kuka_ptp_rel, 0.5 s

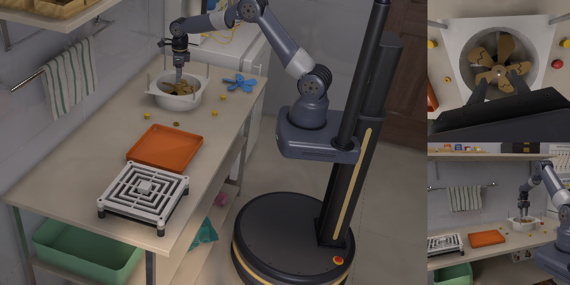R joints 21 55 56 0 69 -24, 605 -209 114, -1 1 -100, 6 -100 -1, 54. Torso joints 501. Base. Camera 402 1614 1087, 1 -81 -58, -100 -6 7

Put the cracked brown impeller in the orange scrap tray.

PTP_REL {A1 -0.13, A2 2.93, A3 1.84, A4 0.01, A5 -4.77, A6 0.10}
